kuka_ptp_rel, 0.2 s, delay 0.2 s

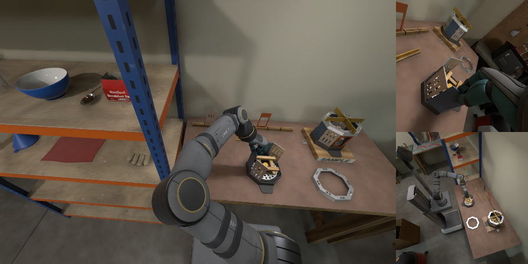R joints -81 56 -92 113 19 65 76, 416 -33 140, -1 -4 -100, -5 -100 4, 0, tips 12 32 105, 18 42 105, 4 44 106. Torso joints 516. Base. Camera 19 166 668, 68 6 -73, 9 -100 0

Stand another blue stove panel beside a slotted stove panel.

PTP_REL {A1 0.03, A2 0.17, A3 0.37, A4 0.36, A5 0.23, A6 -0.45, A7 0.14}
GRIP(0.1)
